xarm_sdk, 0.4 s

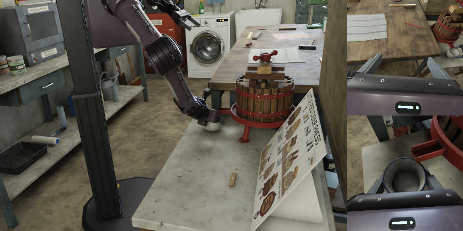R 414 -139 36, 55 55 -63, 71 -71 0, 84. L 483 371 378, 63 -53 -57, -64 -77 0, 110. Base. Camera 26 -1342 624, 16 90 -40, 98 -21 -7
right.set_servo_cartesian([413.8, -139.4, 35.8, 179.8, -51.1, 45.2])
right.set_gripper_position(648)
left.set_servo_cartesian([482.7, 371.2, 377.9, -179.9, -54.9, -40.1])
left.set_gripper_position(850)
base.move(0.0, 0.0, 0.0)

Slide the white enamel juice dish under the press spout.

right.set_servo_cartesian([441.9, -131.4, 33.3, 179.6, -51.1, 45.1])
right.set_gripper_position(555)
left.set_servo_cartesian([482.7, 371.1, 377.9, -179.9, -54.9, -40.2])
base.move(-0.1, 0.0, 0.0)
